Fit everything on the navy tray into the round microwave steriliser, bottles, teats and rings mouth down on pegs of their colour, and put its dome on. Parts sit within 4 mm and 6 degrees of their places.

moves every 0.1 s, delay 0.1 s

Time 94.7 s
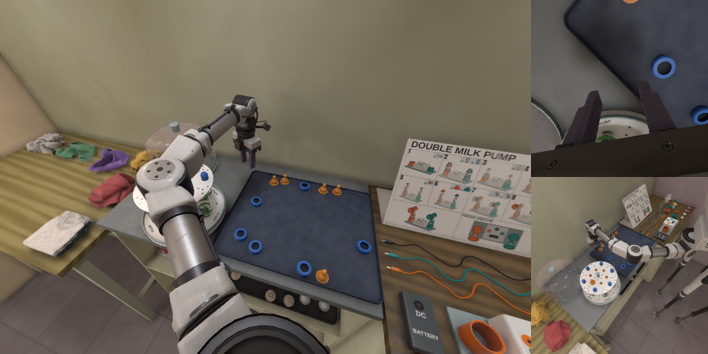C541 R485620410500600500568500427043e451567327

R543527516
R540528515e534511515
R534527512
R523522508
R512517505
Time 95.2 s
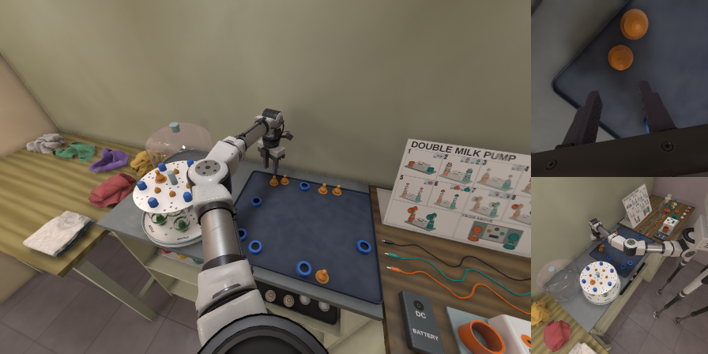C541 R504633417500600500568500427043e468574335

R504509502
hold
R500500500
hold
R500501500
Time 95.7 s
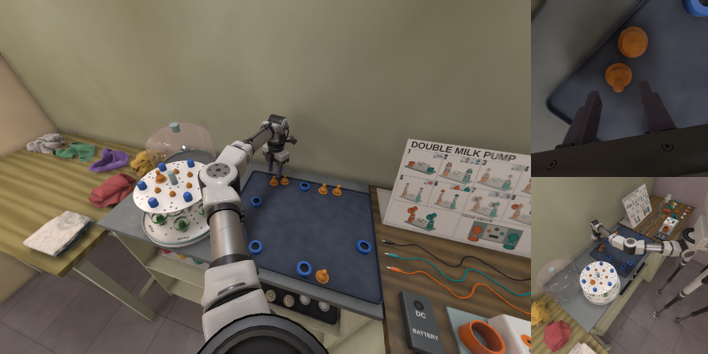C541 R506636418500600500568500427043e469576335

R499506500
R498512500
R499521500
R500526500500500500497
R500523500
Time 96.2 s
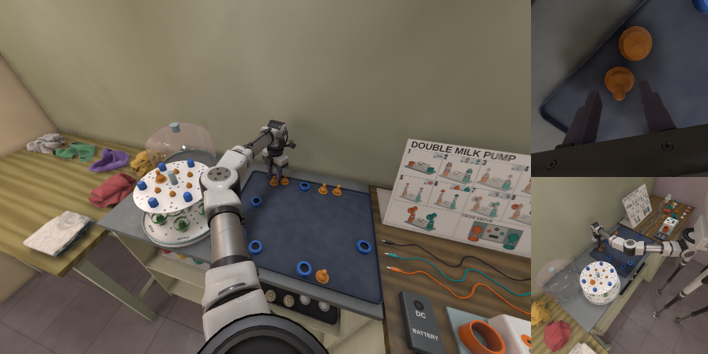C541 R505646418500600500568500427043e469580335

R500516500
R500508500
R500503500500500500497
R500500500500500500497
hold
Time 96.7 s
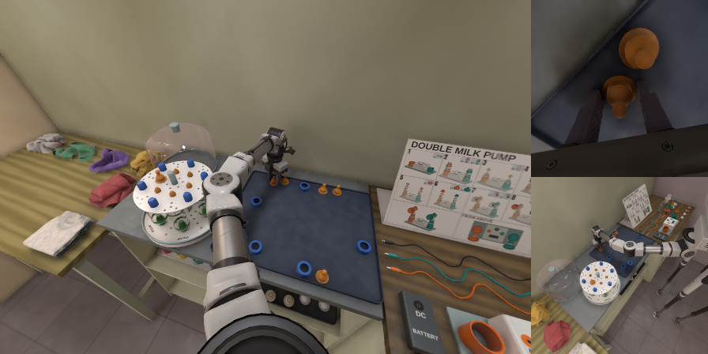C541 R505649418500600500568500427037e469583335

R501499500500500500497
hold
R500500500500500500497
hold
R500500500500500500497
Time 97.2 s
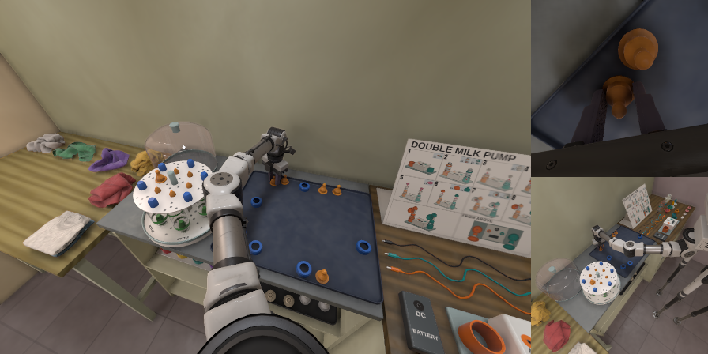C541 R505649418500600500568500427031e470583335

hold
R500500500500500500497
hold
R500500500500500500497
hold
R500500500500500500497
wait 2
R499492500500500500497
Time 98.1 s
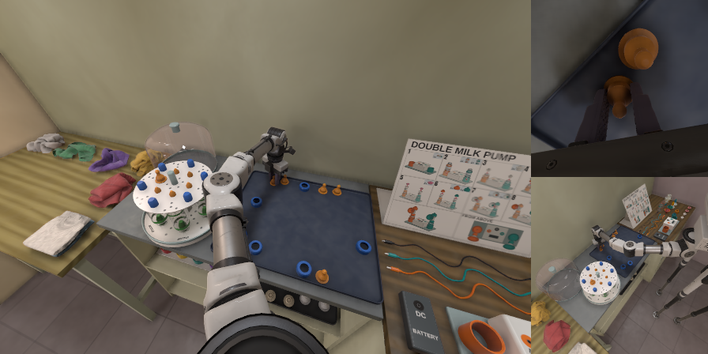C541 R505649418500600500568500427025e470583335

R497482499e494488498
R490469495e485481496
R481461490e475479491
R472459485e467479487
R466461483e465478484
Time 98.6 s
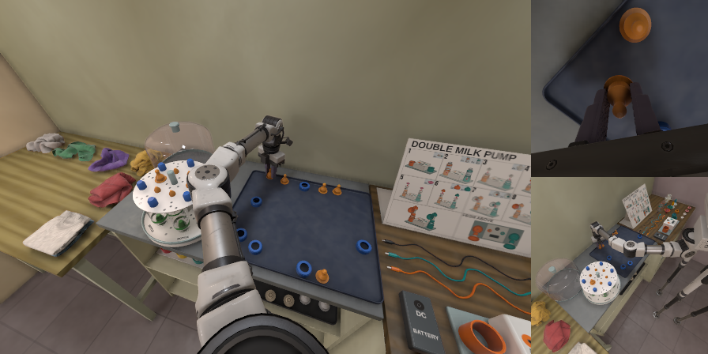C541 R496630413500600501568501427025e459573331

R462464481
R461465480
R460467479
R459470478e468484475
R457472477e470483474
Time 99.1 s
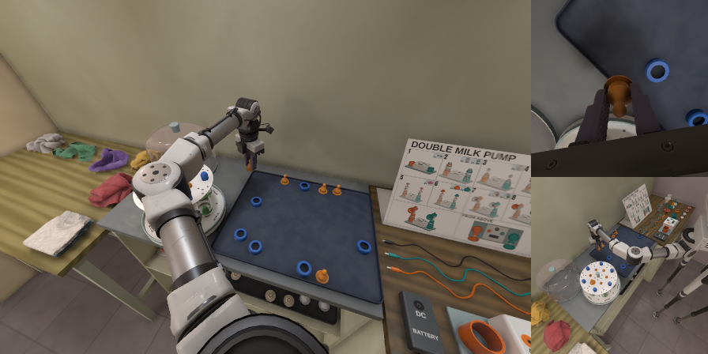C541 R476614402500600501568501427025e440564319

R456472477e472486473
R456474477e474487472
R456476477
R455477477
R454479476
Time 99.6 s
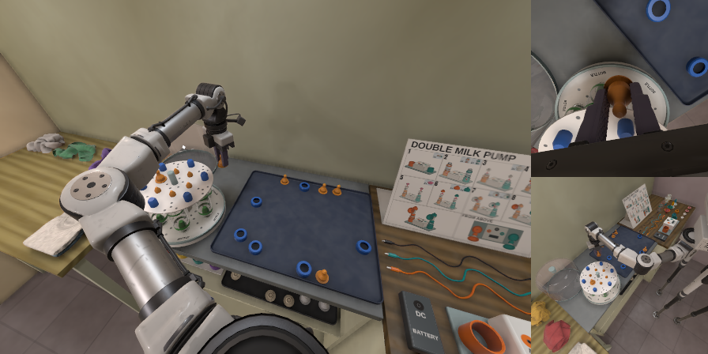C541 R452600390500600501568501427025e426557304

R453481476e481491470
R453483476e483491470
R452486475e484494470
R452489474e485497471
R451495474e486499472
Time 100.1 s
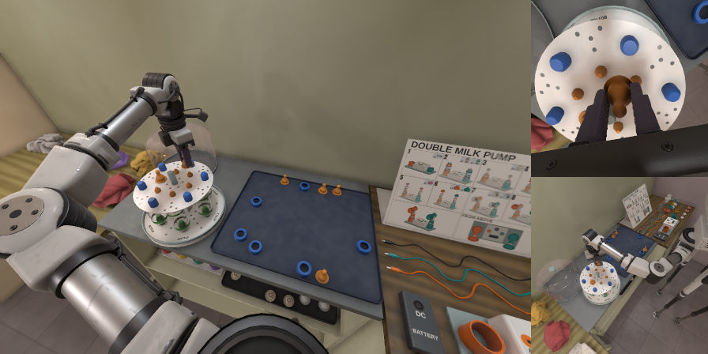C541 R426591376500600501568501427025e417554288

R452502475e487504473
R459515479e489508477
R469527484
R482527491
R493521497
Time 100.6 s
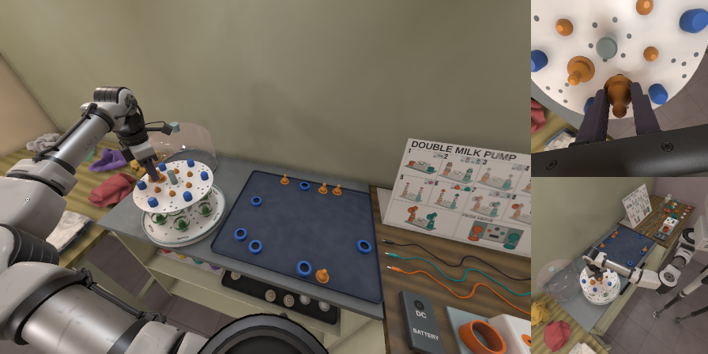C541 R407599366500600500568500427025e411558277

R499512499
hold
hold
hold
R501504500
R501509499
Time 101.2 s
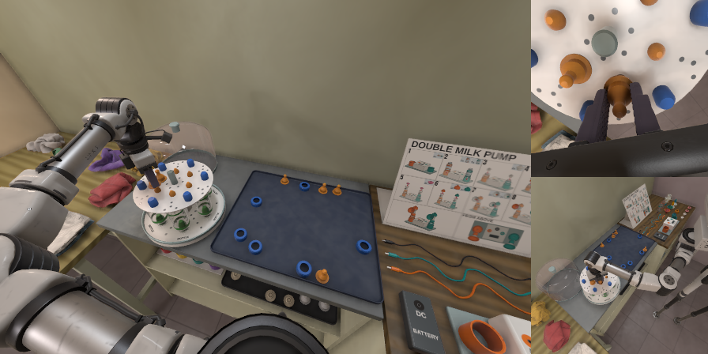C541 R407604366500600500568501427025e411561276

R500513499
R500513500
R501511500
R500508500500500499513e499502498
R500504500
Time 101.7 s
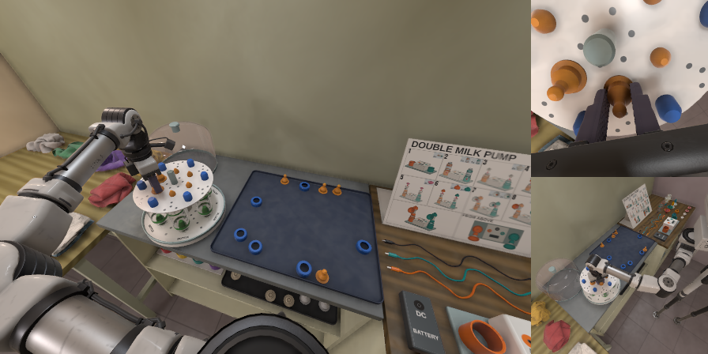C541 R407610365500600500568500427025e410564276

hold
hold
hold
hold
R500492500
R500483501
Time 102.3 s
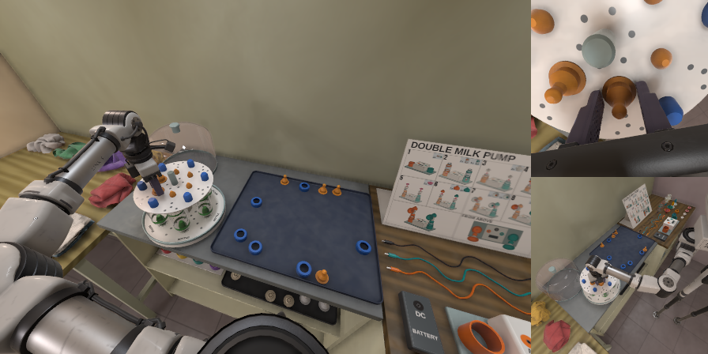C541 R407610365500600500568500427038e410564276

R505471503500499500500
R512464505500498500500e507479508
R525469512500497501500
R538480518500496500500
R546493523500495500500
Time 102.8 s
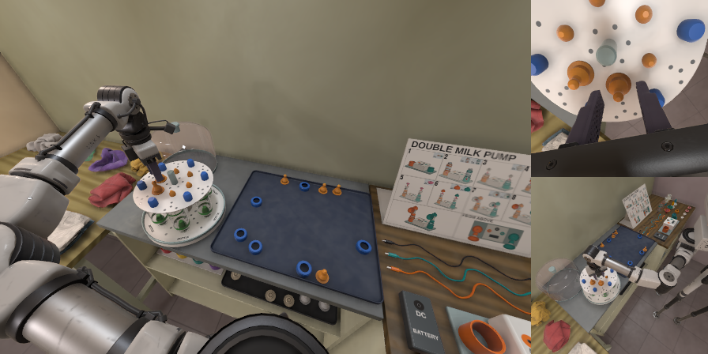C541 R415594369500600501571501429038e414555282

R547502523500494500500e512496524
R548507523500495500500e513499525
R547510523500495500500e515501528
R547514523500495500500e516504528
R546515523500495500500e517505527
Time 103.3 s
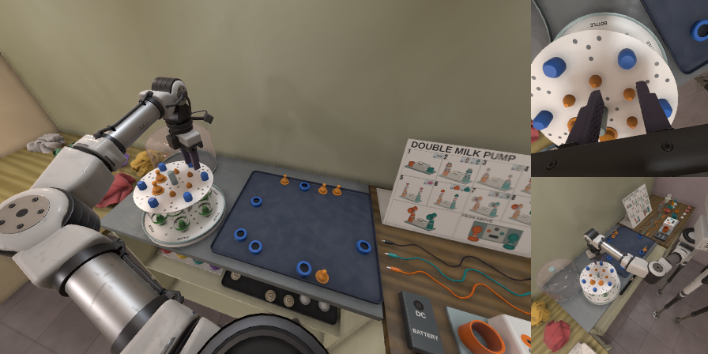C541 R441597382500600500577500437038e421555297

R546516522500495499500e519506528
R545517522500495500504e520507526
R545518522501495500500e522507528
R545519522501495500500e524508528
R544520521500495500500e526510527
